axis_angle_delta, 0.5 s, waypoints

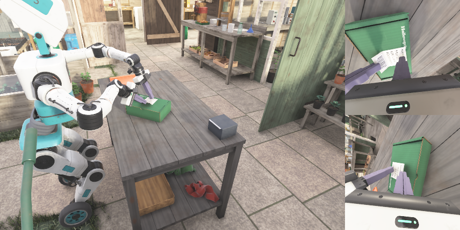R 516 -168 102, 67 33 -66, -52 -43 -74, 0. L 588 -116 96, 31 -22 -93, 77 63 11, 0. Base. Camera 189 -1203 689, 38 75 -54, 89 -45 1

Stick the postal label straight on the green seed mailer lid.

right position: -0.9 -0.7 1.5; gripper: 2.3
left position: 0.0 0.0 -1.0; rotation: -0.22 -0.79 -0.57 1.0; gripper: 0.0
base: 0.0 0.0 0.0
